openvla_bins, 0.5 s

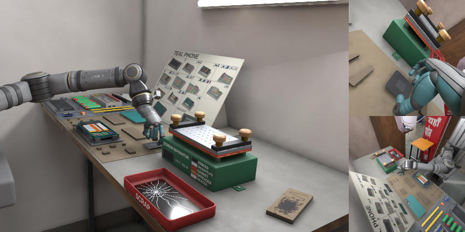R -63 81 970, -5 96 27, 53 25 -81, 32, tips 13 8 91, 13 70 92, 6 36 63. Base. Camera 353, 4 -96 -26

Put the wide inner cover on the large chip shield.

128 135 131 126 127 126 103 128 128 128 128 128 128 128 128 128 128 128 128
